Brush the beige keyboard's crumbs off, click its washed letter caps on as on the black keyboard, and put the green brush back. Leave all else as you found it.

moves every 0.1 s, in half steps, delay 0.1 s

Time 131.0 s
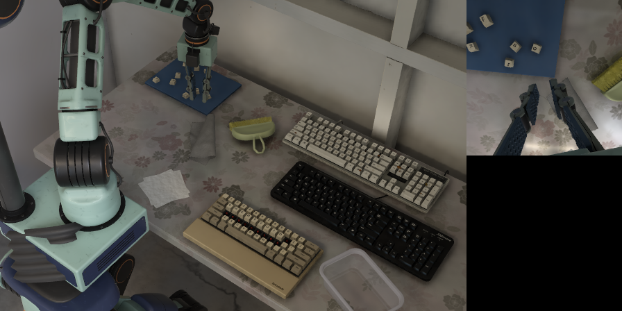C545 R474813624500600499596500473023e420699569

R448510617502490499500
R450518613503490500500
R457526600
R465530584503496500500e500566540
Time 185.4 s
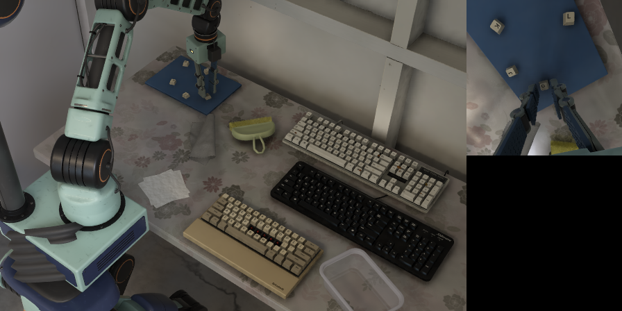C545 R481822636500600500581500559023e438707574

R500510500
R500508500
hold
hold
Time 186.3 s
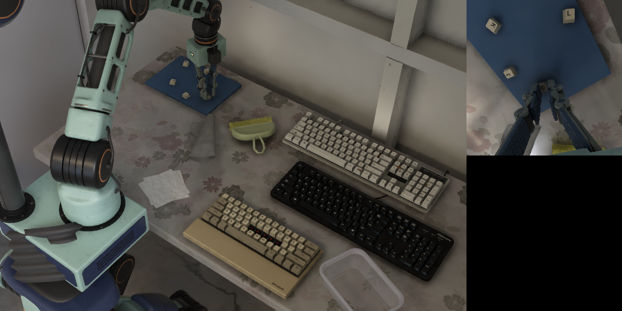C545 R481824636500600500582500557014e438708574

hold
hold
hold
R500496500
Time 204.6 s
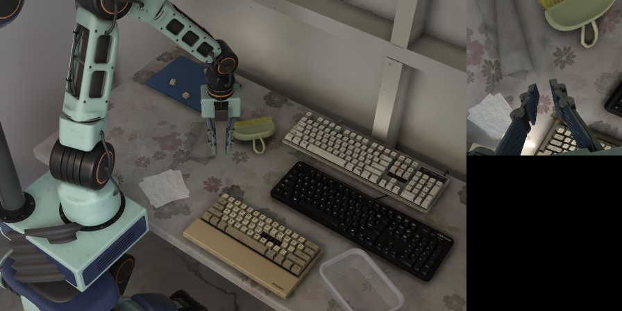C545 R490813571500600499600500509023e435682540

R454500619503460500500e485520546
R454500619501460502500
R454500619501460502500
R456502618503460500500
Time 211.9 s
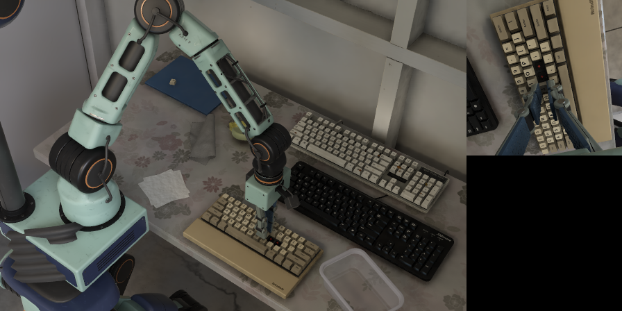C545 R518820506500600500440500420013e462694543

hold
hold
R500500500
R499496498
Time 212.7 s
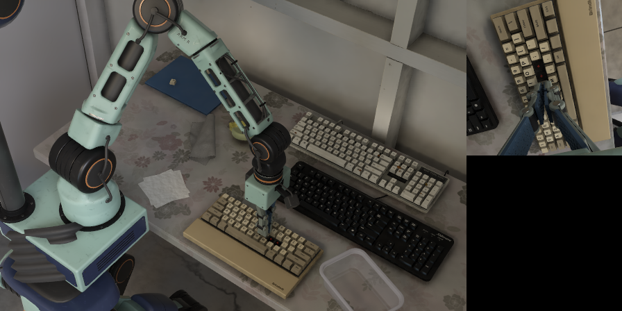C545 R518819505500600500440500420000e461693543

hold
R500508500
R500516500
R500518500
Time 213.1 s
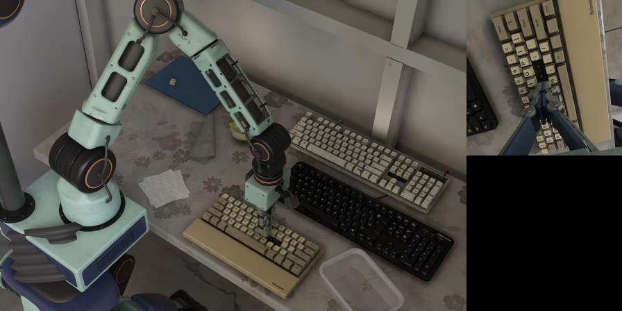C545 R518820505500600500440500420000e462693543

R500516500
R500518500
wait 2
R500510500
R498502501
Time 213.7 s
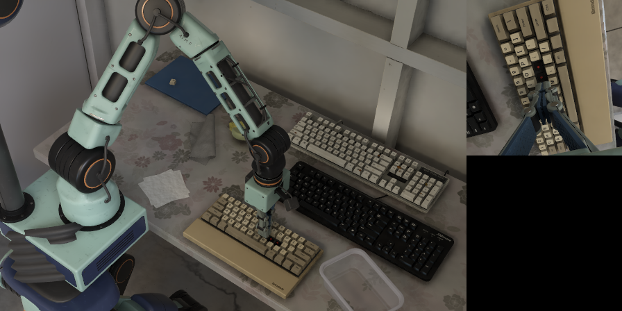C545 R518821505500600500440501420000e463694543

R497488510
R490472523500498500517
R479464546
R469470568500496500500e438480521
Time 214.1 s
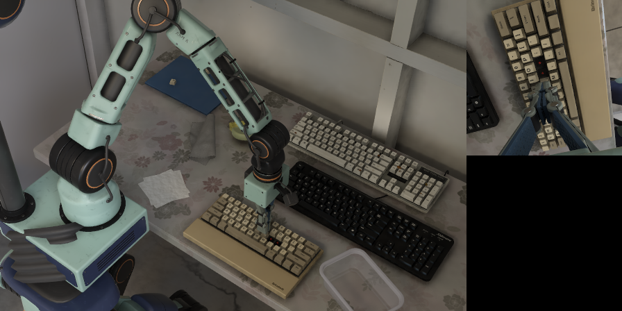C545 R517818508500600500440500420000e459692543

R461480592498494501500
R454488605498492501500
R450494613500492500500
R450498613501492502500
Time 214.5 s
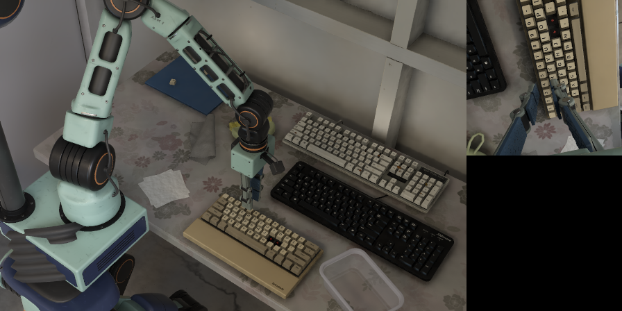C545 R509813527500600499444500417023e443688548

R451500614501492502500e439502526
R451502614501492502500e442506529
R450500613501494502500e446508525
R451500614503494500500e450510523
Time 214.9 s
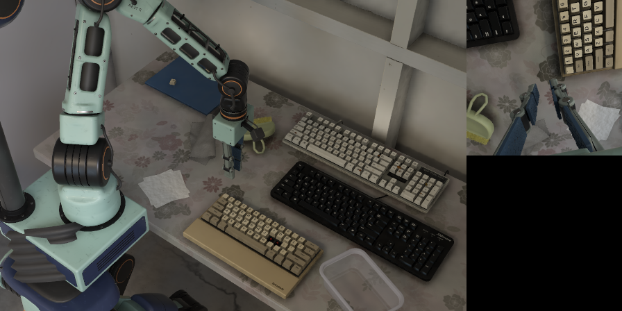C545 R498813552500600499449499414023e429688554

R451500614503492500500
R450500613501492502500
R450500613500492500500
R451502614502492499500
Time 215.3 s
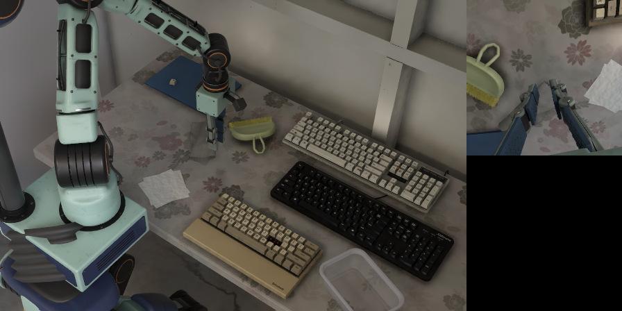C545 R487813577500600500453500412023e418691560

R451502612503492500500
R451500612501492502500e468532534
R451500614501492502500e469538536
R451502614503492500500e475538534
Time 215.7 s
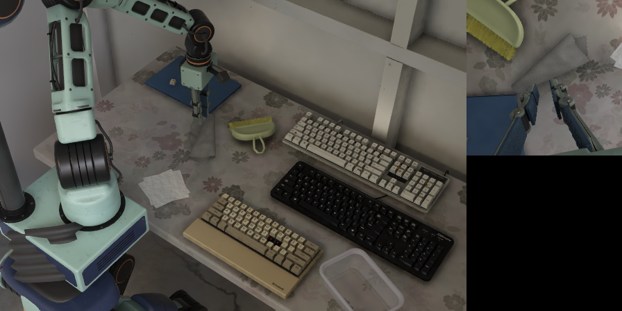C545 R478813599500600499458500409023e410697566

R452500613503494500500
R451502612503494500500
R451510612503492500500
R455518606501494502500
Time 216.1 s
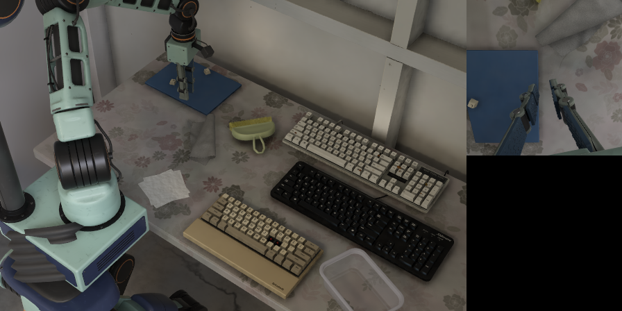C545 R465813628500600500464500407023e405707574

R462526596500496500500
R469532578502496499500e501556534
R478526554e500542523
R490516533
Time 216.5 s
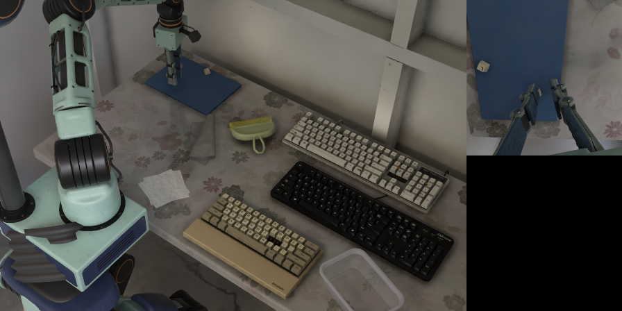C545 R456818649500600499468499405023e405720583

R496508515
hold
hold
hold
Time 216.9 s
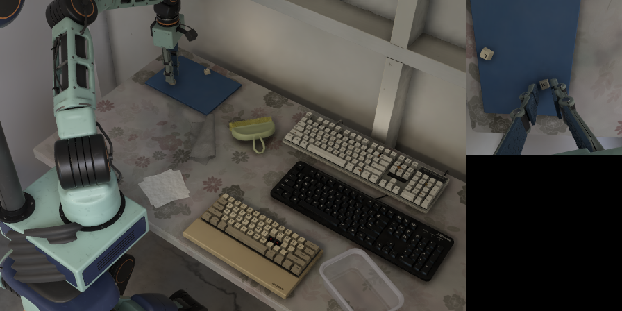C545 R454821653500600500468500405023e406723585

R500502500501498502500
R500506500500496500500
R502510499500494500500
R500512500
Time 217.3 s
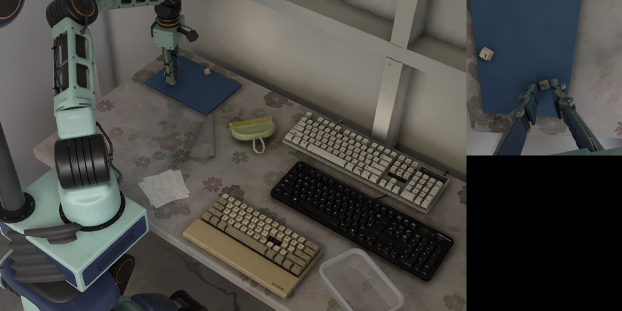C545 R454821653500600500469500405023e406723585

R502510499
R500508500
hold
hold
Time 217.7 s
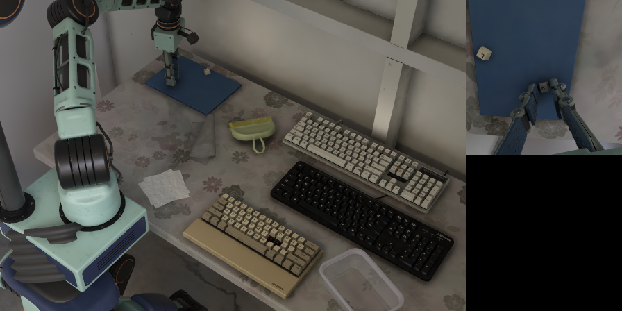C545 R454823653500600500471500404023e406724586

R500500500500500500477
hold
hold
hold
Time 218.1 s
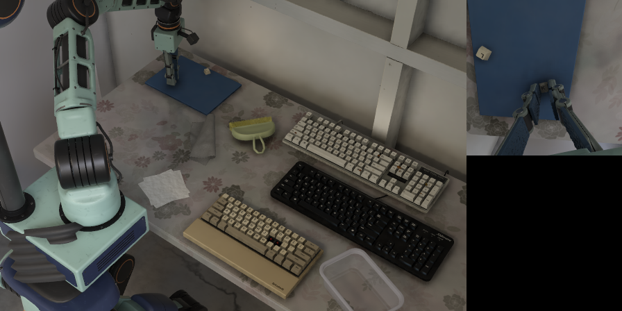C545 R454824653500600500471500404014e406724586

hold
hold
hold
hold
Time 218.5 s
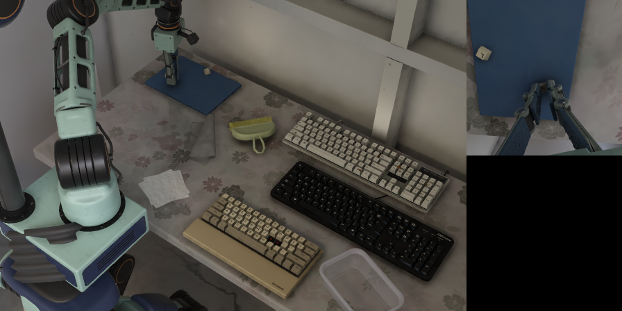C545 R454824653500600500471500404013e406724586

R500496500
R502490499
R502480496500498500500
R504474489500496500500
R513468470500492500500
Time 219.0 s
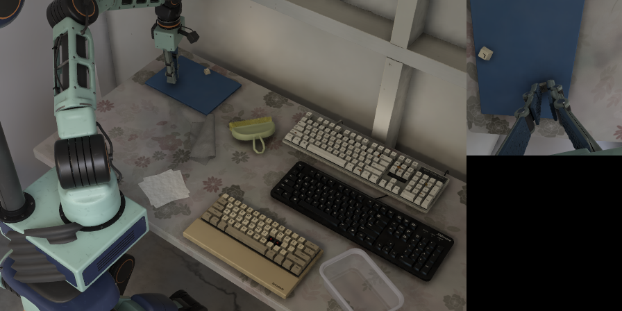C545 R455821653500600500471500404013e406723585

R523468448500488500500
R536472421500482500500
R546478398498476501500e504438459
R552486389498472501500e510442457
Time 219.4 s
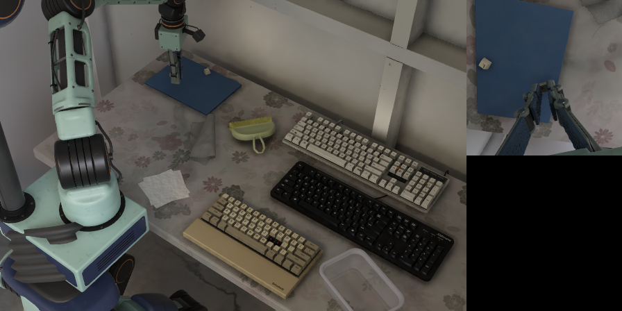C545 R460815642500600501481501402013e406712579

R554494382499470498500
R553498380497472500500
R552498383497472500500
R556500381497470500500
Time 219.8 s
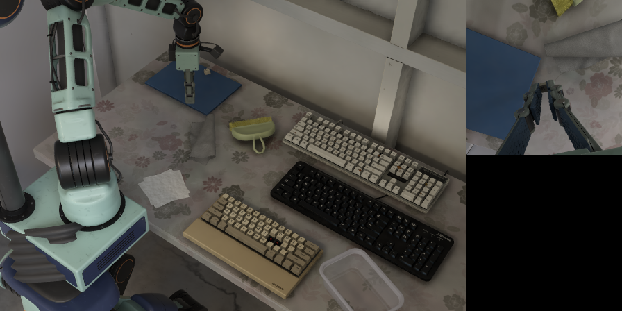C545 R471813616500600501502501400013e411699568

R554500382499472498500
R552500383499472498500e539468458
R554498382498470501500e540472460
R555500384498470501500
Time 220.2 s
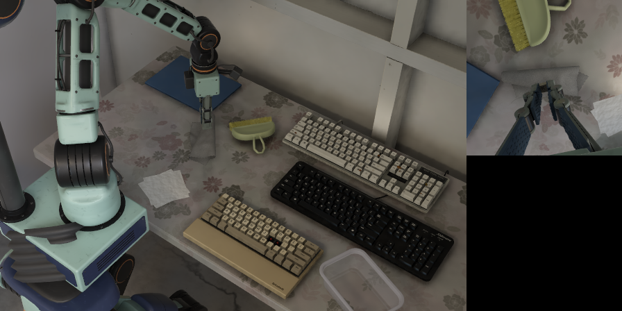C545 R483813589500600501524501403013e420689557

R555500384499472498500
R554500382499472498500
R554500382497472500500
R556500381497470500500
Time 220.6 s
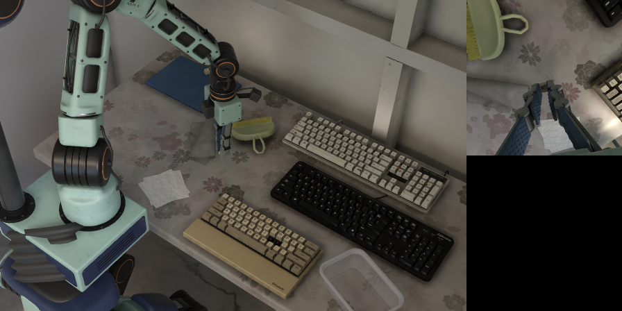C545 R494813563500600501545501411013e431684547

R554500382499470498500
R552500383499472498500e548500471
R554500385499472498500e552506476
R555506386499472498500e558510474
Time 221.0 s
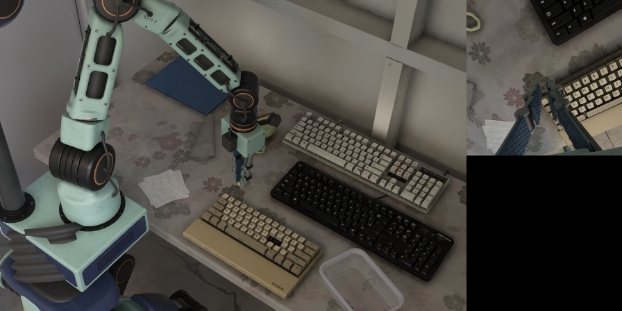C545 R506813537500600501563501423013e442683538

R554510385499476498500
R548516397497480500500
R540518413499484498500
R527516440499490498500
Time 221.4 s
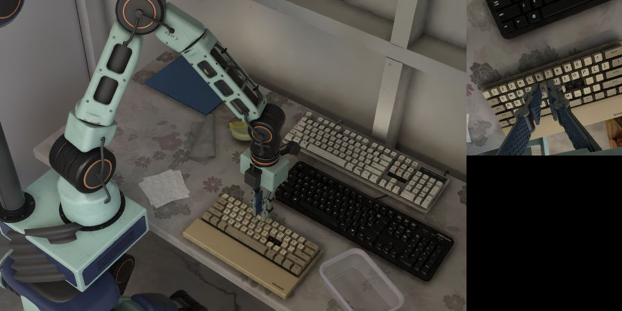C545 R517815512500600500576501436013e456685532

R518510464
R508506484500498500500
hold
hold
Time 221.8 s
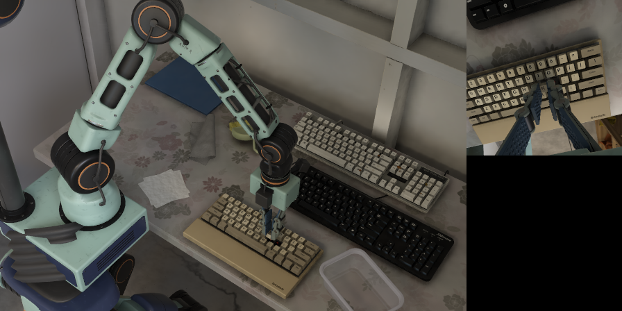C545 R522818502500600500580500439013e463688529

hold
R501502502
R501506502
R501508502
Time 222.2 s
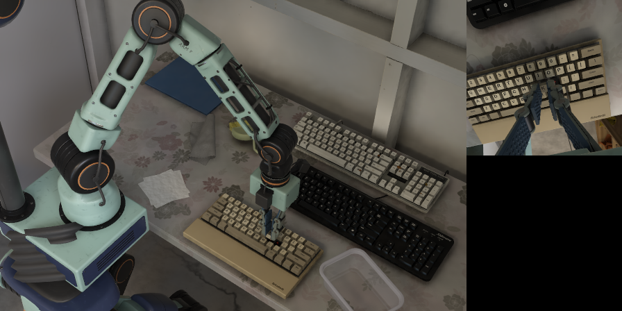C545 R521818503500600501580500439013e463688529

R500510500
R500510500
R502508499499500498510
R502504499499500498507
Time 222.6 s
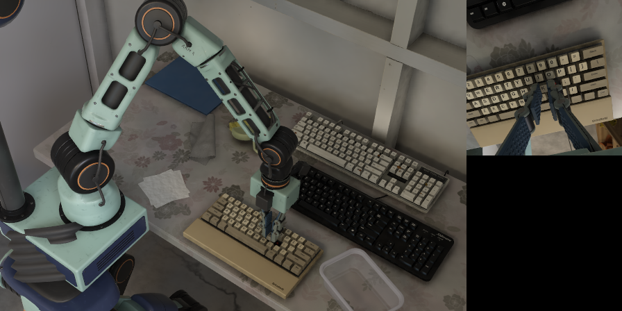C545 R522820503500600501580501440013e464689529

R500500500500500500500
hold
hold
R500496500
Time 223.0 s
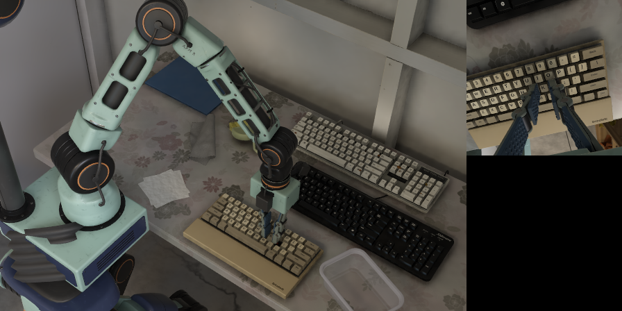C545 R522820503500600500580500440020e464689529

R500492500500500500480
hold
R500498500
hold
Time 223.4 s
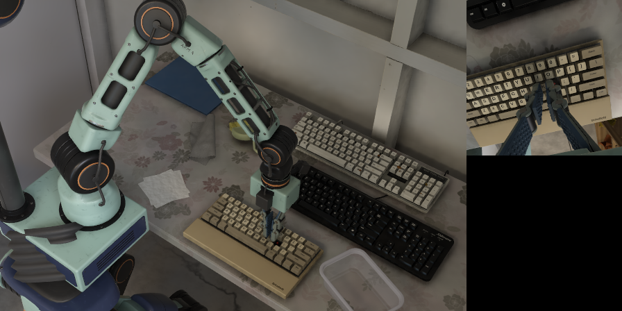C545 R522819503500600500580500440003e464689529

hold
R500508500
R500516500
R500518500
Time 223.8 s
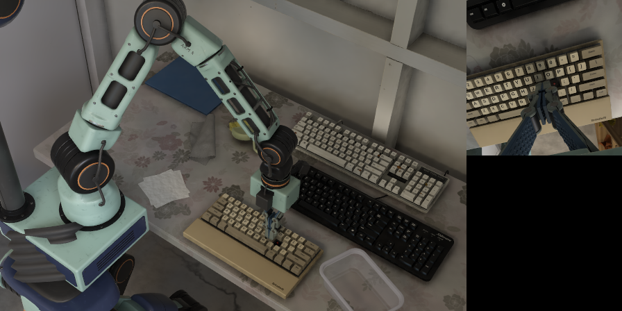C545 R522820503500600500580500440000e464689529

R500518500
hold
hold
R500510500
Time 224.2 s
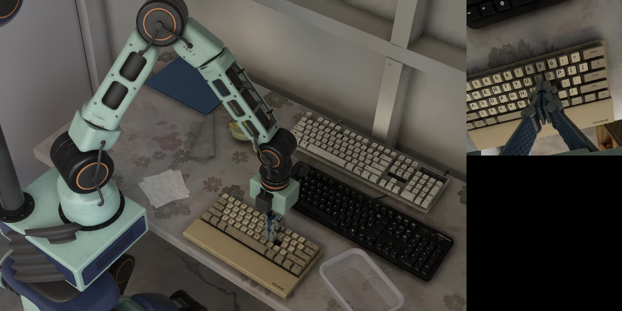C545 R522821503501600500580500439000e465689529

R498502501
R496488511498498501500
R492472526500494500517e471488512
R487464552500490500500
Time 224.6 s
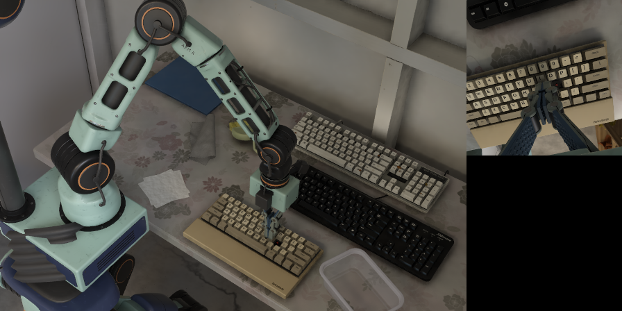C545 R521819504500600500580500440000e464689529

R480468580500484500500
R474480602500480500500
R468490617500476500500
R468496624500474503500
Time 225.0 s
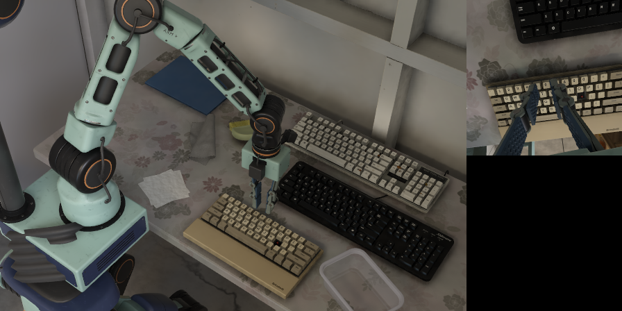C545 R516813523501600500587499451023e453685533

R468498624501476502500
R468500624500476500500
R466500625500474500500e472508539
R466500625501474502500e477512542
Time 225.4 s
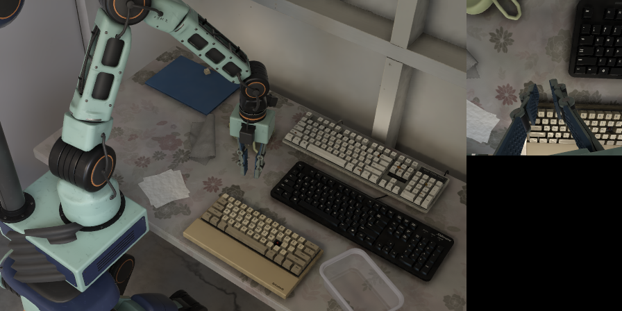C545 R509813551500600499595499469023e445684540

R466500625503476500500e480514540
R467500622503476500500e483516540
R468500627503474500500
R470502623500476500500
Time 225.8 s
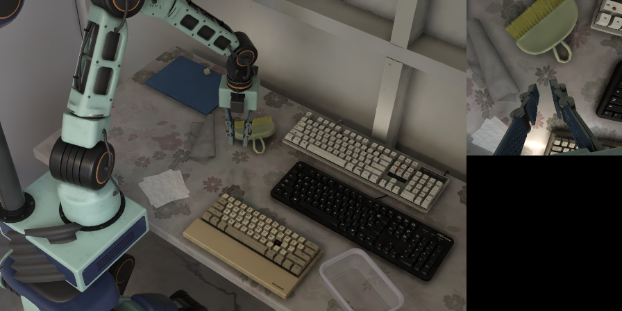C545 R502813579500600500599500488023e440687549

R468500624500476500500
R466500628503474500500
R468500624503476500500
R469500626503476500500
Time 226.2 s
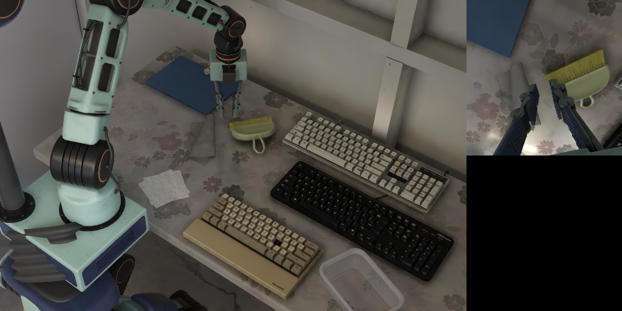C545 R495813607500600499600500507023e438694560

R468502624503474500500e492550553
R468502621503474500500
R468502627502476499500
R469508626502478499500
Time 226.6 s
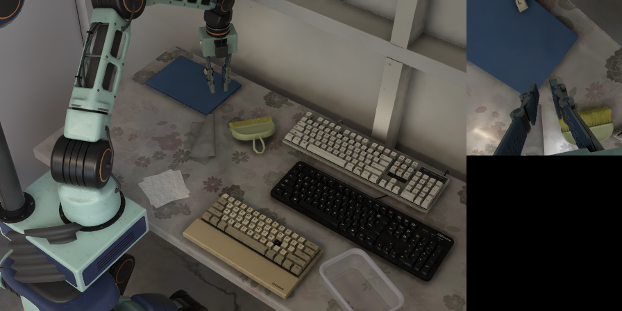C545 R488813634500600499597500526023e437705572

R469518618503480500500
R475526604503484500500
R480530587503488500500
R487526560503494500500
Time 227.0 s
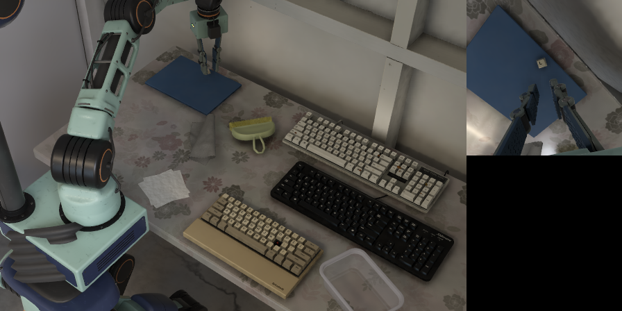C545 R482816657500600499592500539023e439724584

R495518536503496500500
R499508518
hold
R501500502
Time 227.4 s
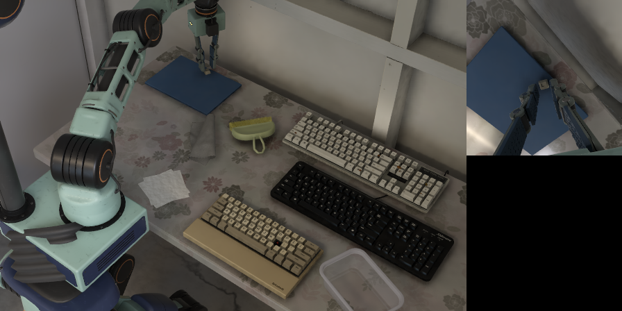C545 R480821666500600499591501542023e442736588

hold
hold
R499502498500502500500
R499506498500504500500
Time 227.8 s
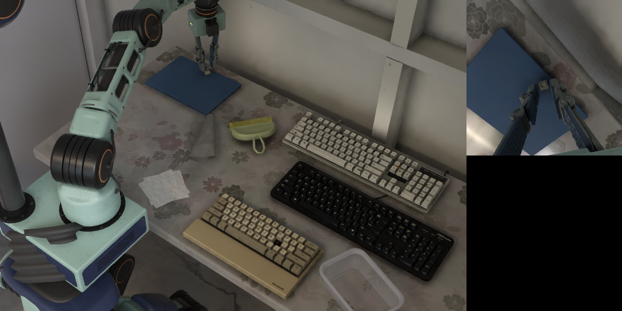C545 R480821666500600500591500542023e442736588

R499510498
R499512498500502500500
R500510500
R500508500
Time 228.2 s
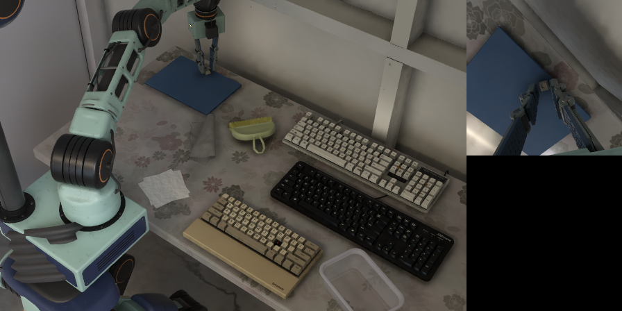C545 R480823666499600500592500540023e442736588

hold
hold
hold
R500500500500500500477
hold
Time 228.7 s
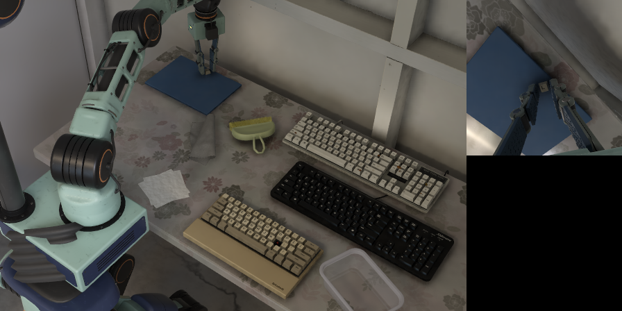C545 R480824666500600500592500540023e442737588

hold
hold
hold
hold
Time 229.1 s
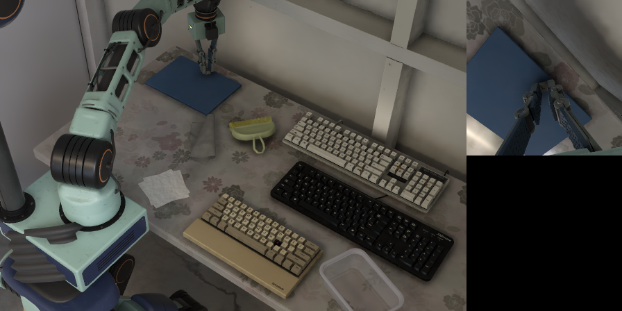C545 R480824666500600500592500540013e442737588

hold
hold
R500496500
R500490500
R500482497
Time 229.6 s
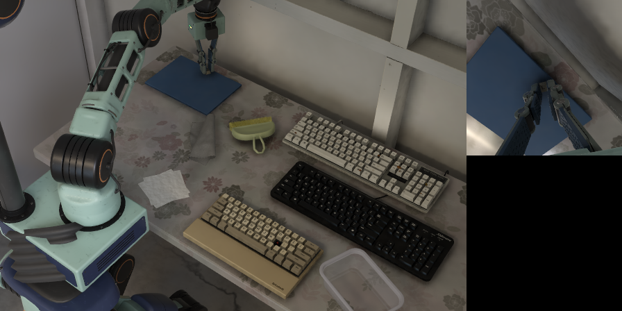C545 R480823666500600500592500540013e442736588

R503476490500502500500
R508470471500506500500
R514466449499510498500
R521468422499514498500e478414464
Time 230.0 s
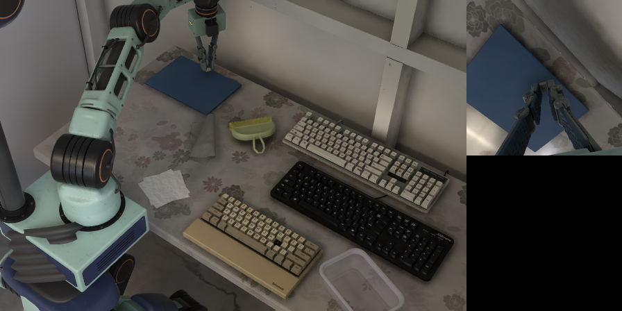C545 R481818663500600500593500538013e441730586

R527476400500520500500e478408454
R530486387500522500500
R533494378498522501500
R535498376496524501500
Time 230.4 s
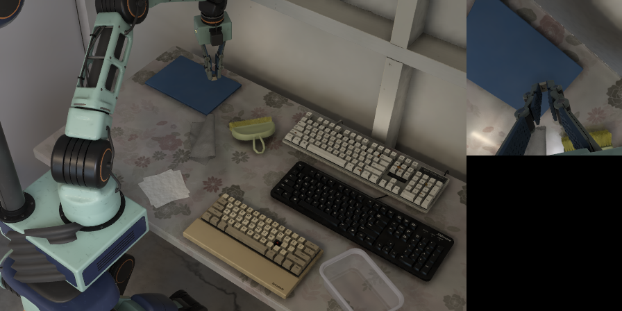C545 R486813642500600502597499525013e436710576

R533500378496524501500
R532502379497522500500
R534500379498522501500
R534500379498524501500e505466456
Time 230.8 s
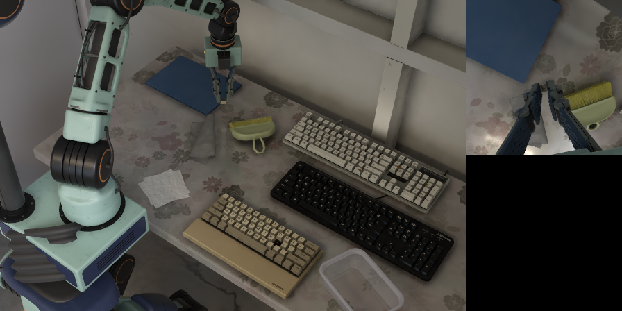C545 R493813615500600501600499508013e437698564

R534500379497524500500
R533500378497524500500
R534500379498524501500
R534500379498522501500
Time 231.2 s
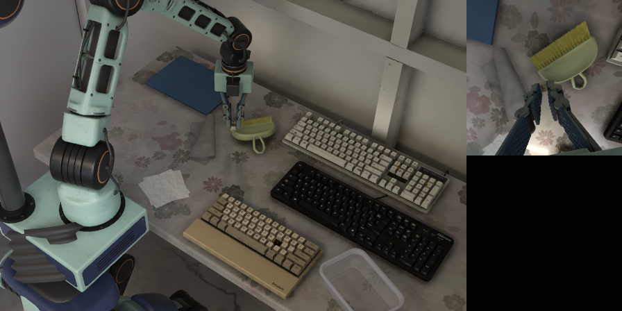C545 R501813588500600501599500489013e439690554

R533500380497522500500
R534500379499524498500
R534500379500524500500e520490470
R534500379498522501500
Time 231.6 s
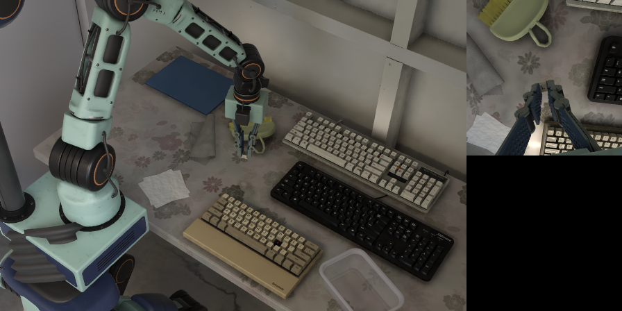C545 R507813565500600500597500474013e444686544

R534500379497522500500
R536500378497524500500
R534500382500524500500
R536506381500522500500
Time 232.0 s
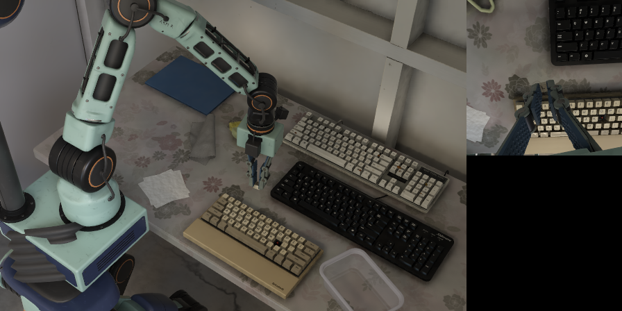C545 R515813535500600500590500455013e450685537

R534512385497518500500
R530516397497514500500
R524518412499512498500
R516516438499508498500e533516490
